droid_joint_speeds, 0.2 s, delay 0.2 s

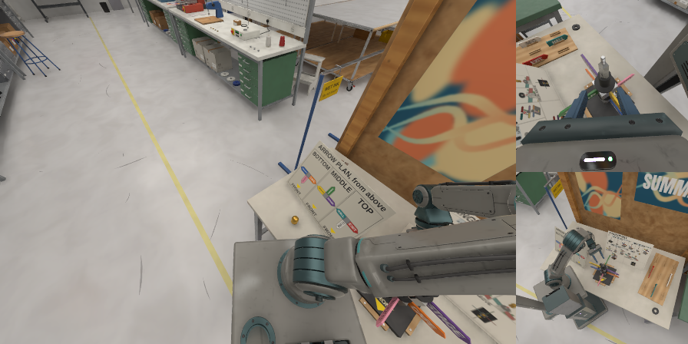R joints 104 36 44 126 -66 78 -16, 51 -370 244, -71 -2 -70, -3 100 0, 54. Torso joints 590. Base. Camera -2 147 834, 60 -3 -80, -6 -100 0

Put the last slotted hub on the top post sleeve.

[-0.42, 0.55, -0.12, -1.19, 0.64, 0.57, 0.41, 0.48, -0.002, 0.000, 0.000, 0.00]
